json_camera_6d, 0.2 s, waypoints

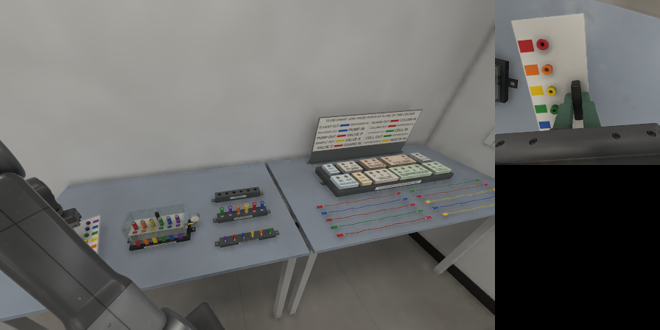R -611 266 652, 0 83 56, -86 28 -42, 12. Base. Camera 691, 0 -83 -56
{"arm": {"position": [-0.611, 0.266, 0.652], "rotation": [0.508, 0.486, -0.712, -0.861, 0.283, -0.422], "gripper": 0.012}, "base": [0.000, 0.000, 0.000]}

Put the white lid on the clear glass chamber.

{"arm": {"position": [-0.592, 0.220, 0.633], "rotation": [0.375, 0.522, -0.766, -0.927, 0.209, -0.312], "gripper": 0.000}, "base": [0.000, 0.000, 0.000]}
